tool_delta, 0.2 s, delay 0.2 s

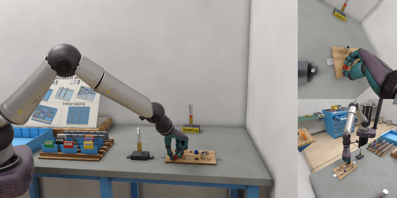R 86 449 961, 0 100 0, 75 0 66, 18, tips 15 30 125, 24 64 125, 6 63 126, -10 40 66, -21 39 59. Base. Camera 473, -1 21 98, 100 4 0

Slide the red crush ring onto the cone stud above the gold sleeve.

R499499503500500500482t502523492i498488497m500487495r500501498l500500498 B500500500
